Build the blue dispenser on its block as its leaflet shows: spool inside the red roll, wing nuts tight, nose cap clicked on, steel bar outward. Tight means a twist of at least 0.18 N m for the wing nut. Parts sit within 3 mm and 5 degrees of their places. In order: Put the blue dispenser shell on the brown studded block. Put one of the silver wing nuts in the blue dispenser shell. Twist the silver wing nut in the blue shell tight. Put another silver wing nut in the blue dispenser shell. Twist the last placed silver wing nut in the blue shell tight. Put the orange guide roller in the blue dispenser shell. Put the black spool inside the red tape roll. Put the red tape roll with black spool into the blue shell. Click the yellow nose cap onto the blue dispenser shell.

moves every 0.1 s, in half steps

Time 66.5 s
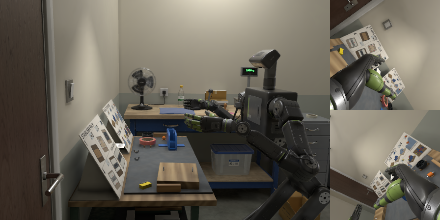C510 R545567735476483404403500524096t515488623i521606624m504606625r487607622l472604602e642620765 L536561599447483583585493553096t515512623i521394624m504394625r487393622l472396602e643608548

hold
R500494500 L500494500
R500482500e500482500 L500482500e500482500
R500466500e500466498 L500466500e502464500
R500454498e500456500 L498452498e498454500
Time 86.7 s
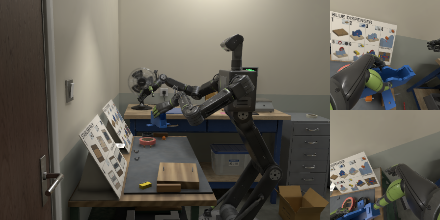C510 R463571811492560421406522526096t515488623i521606624m504606625r487607622l472604602e563564842 L488589759474567569594500535043t515483624i520425625m504425625r487425622l472411609e540576662

L519496418500464500500e516518470
L519496416500462500500e516518474
L519498416500462500500e516516476
L519498418500464500500e522522482
L519496418500464500500
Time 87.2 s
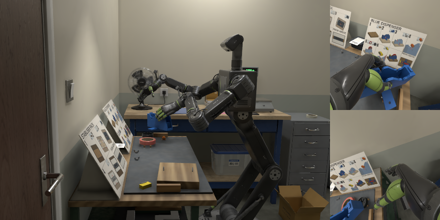C510 R463571811492560421406522526096t515488623i521606624m504606625r487607622l472604602e563564842 L492589736452567557576500565043t515483624i520425625m504425625r487425622l472411609e546582654

L519496418500462500500
L519496418500462500500
L519496420500462500500e512508484
L517496420498462500500e510506484
L517496420498464500500t501468491r501505499l499500500e532532498
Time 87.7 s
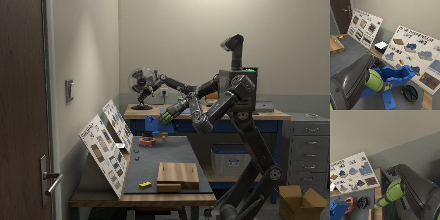C510 R463571811492560421406522526096t515488623i521606624m504606625r487607622l472604602e563564842 L495589713435567536549500587043t515483624i520425625m504425625r487425622l472411609e551586650

L517496424500464500500e576582537
L517498420500462500500e597596563
L519500416500460500500e587576563
L517498418500462500500e568548553
L517498418498462500500e552532544
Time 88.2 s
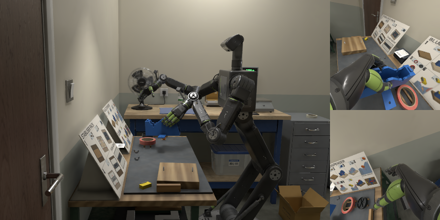C510 R463571811492560421406522526096t515488623i521606624m504606625r487607622l472604602e563564842 L499588691427568513517499599043t515483625i520425625m504425625r488425622l472412610e571604661

L515498420498462500500e540522536
L515498420500462500500e530516532
L515498422500462502500e522512528
L515496422498462502500e514508524
L515496420498462500500e508504522
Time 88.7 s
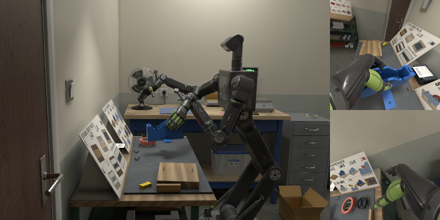C510 R463571811492560421406522526096t515488623i521606624m504606625r487607622l472604602e562564842 L502588668427567486481500598043t515483625i520425625m504425625r488425622l472412610e579609669

L515496422500464500500e502500518
L515498420500462500500e496498514
L513496420498462500500e490496510
L513496422498464500500e484494508
L513496420500464500500e480494504
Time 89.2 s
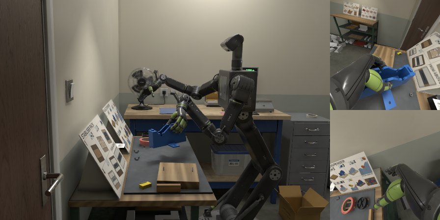C510 R463571811492560421406522526096t515488623i521606624m504606625r487607622l472604602e562564842 L505588645437568462449500586043t515483625i520425625m504425625r488425622l472412610e578608672

L513496420500462500500e476490500
L513496420498462500500e474488496
L511494422498464500500e472488494
L513496420498464502500t502468491i501518496l500498499e468486490
L513496420500464502500e466482486
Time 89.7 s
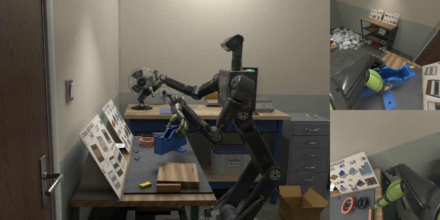C510 R463571811492560421406522526096t515488623i521606624m504606625r487607622l472604602e563564842 L509588623454568443422500563043t515483625i521425625m504425625r488425622l472412610e571605671

L513494418500462500500e462478482
L511494418498462500500e460476478
L511496418498464500500e460474472
L511498420500464500500e460470470
L513500418500462500500e458466470
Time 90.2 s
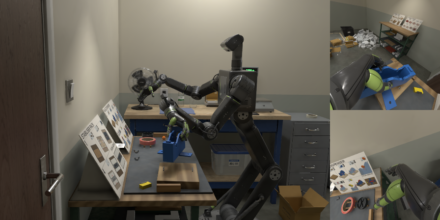C510 R463571811492560421406522526096t515488623i521606624m504606625r487607622l472604602e563564842 L512588600477568430405500532043t516483625i522425625m504425625r488425622l473412610e561598664

L513508418500464500500e456462480
L511516422498466500500e460462476
L506518444498474500500
L506512464500484500500
L506504482500492502500
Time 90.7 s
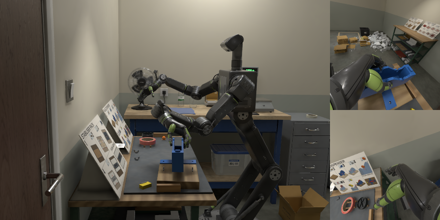C510 R463571811492560421406522526096t515488623i521606624m504606625r487607622l472604602e563564842 L514593584495568427400501508043t516483625i522425625m504425625r488425622l473412610e552590657

L504500492
hold
hold
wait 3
L502498502
hold
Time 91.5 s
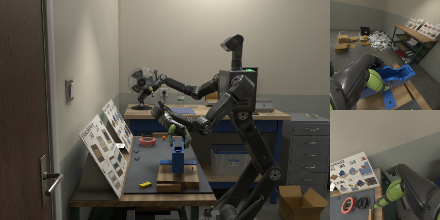C510 R463571811492560421406522526096t515488623i521606624m504606625r487607622l472604602e563564842 L514593583495568427400500507043t516483625i522425625m504425625r488425622l473412610e552589657

hold
hold
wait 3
L504508498496500500500i499517496r500504499l500496499
L504518500492500500500
L504514500
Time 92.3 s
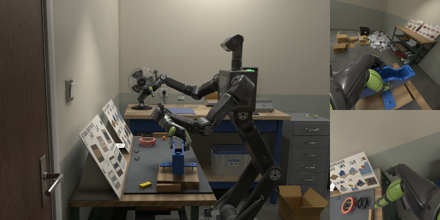C510 R463571811492560421406522526096t515488623i521606624m504606625r487607622l472604602e563564842 L514596583495566425400501507043t515483625i521425625m504425625r488425621l473410609e553591657

hold
Ll500501500
L502496500
hold
L502498500
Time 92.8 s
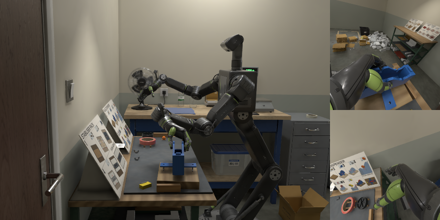C510 R463571811492560421406522526096t515488623i521606624m504606625r487607622l472604602e563564842 L514596583495565425400501507043t516483625i521425625m504425625r488425621l473413610e553591657

L500500500
L500504500
L502506500
L504506500
L504506500l499496499
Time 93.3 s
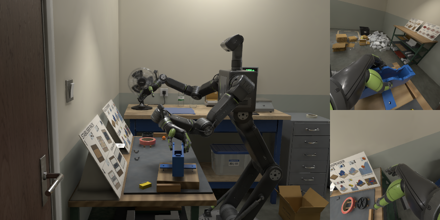C510 R463571811492560421406522526096t515488623i521606624m504606625r487607622l472604602e563564842 L514598583495565425400500507043t516483625i521425625m504425625r488425621l473413610e553591658

L502508500
L502508500
L502508500
L502506500m500509499r500504500l500502501
L504506500
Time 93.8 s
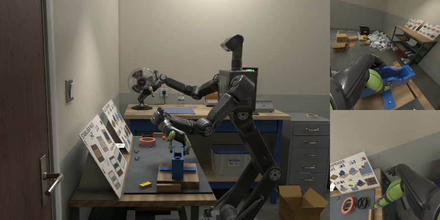C510 R463571811492560421406522526096t515488623i521606624m504606625r487607622l472604602e563564842 L514600583495565425400501507043t515483625i521425625m504425626r487425622l472410609e554592658

L504508500
L502508500
L502506500
L502508498
L502510496
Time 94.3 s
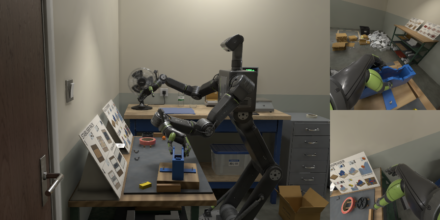C510 R463571811492560421406522526096t515488623i521606624m504606625r487607622l472604602e563564842 L514602584495565424400500507043t516482624i521424625m504424626r487425622l472411609e554592658

L502498498500500500500
hold
L500498496
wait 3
Lt500475494i500515497m500508498
Lt500490498i500506499m500503499r500502500
Lt500501500i500499500m500499500r500499500l500499500
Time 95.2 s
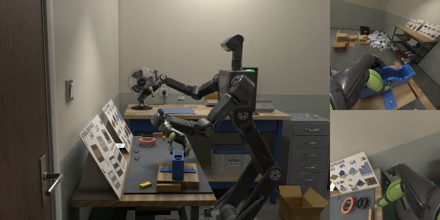C510 R463571811492560421406522526096t515488623i521606624m504606625r487607622l472604602e562564842 L514602584495565424400500507044t516483624i521424625m504424626r487425622l472411609e554592658

Lt500503500i500497500m500497500r500497500l500497499
Lt500505500i500495500m500495500r500495500l500496498
Lt500514500i500486500m500488500r500486500l499487494
Lt500511500m500489499r500489500l500487494
Lt499507500i500494500l500487494
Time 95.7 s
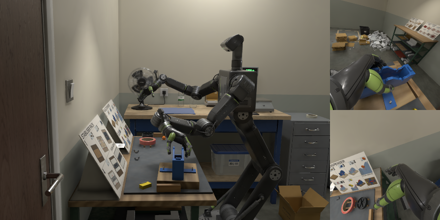C510 R463571811492560421406522526096t515488623i521606624m504606625r487607622l472604602e562564842 L514602584495565424400500507068t516495625i521411626m504413626r487412622l472402606e554592658

Lt499501500m500498500l500496498
Lm501500500l500503502
Lt500499500l500507503
Ll500508504
hold
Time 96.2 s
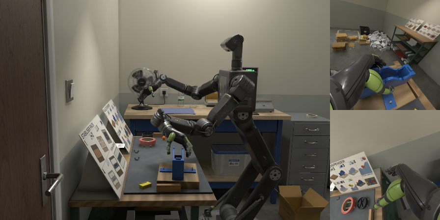C510 R463571811492560421406522526096t515488623i521606624m504606625r487607622l472604602e563564842 L514602584495565424400500507069t515495625i521411626m504411626r487411622l472404607e554592658

Ll500504502
L502496498l500504502
L502476498
L502450498
L502430504
